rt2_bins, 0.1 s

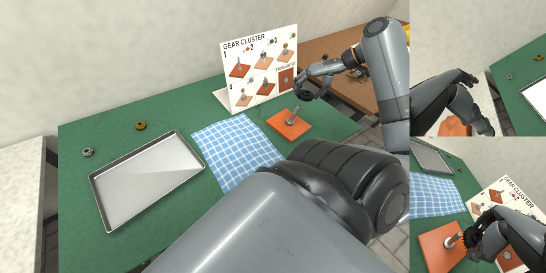R 240 -666 982, 1 0 -100, 92 39 1, 52, tips 17 11 124, 27 80 125, 6 80 125, -15 73 121. L 460 232 1134, 0 0 -100, -100 0 0, 96, tips 17 13 122, 29 -106 123, 6 -107 125, -18 -107 121. Base. Camera 106 -48 1377, 46 -39 -80, -65 -76 0

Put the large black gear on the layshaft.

0 127 129 127 128 128 128 156 128 128 128 128 128 128 128 128 128 128 128 128 128 128 128 128 128 128 0 128 128 128 128 128 128 128 128 128 128 128 128 128 128 128
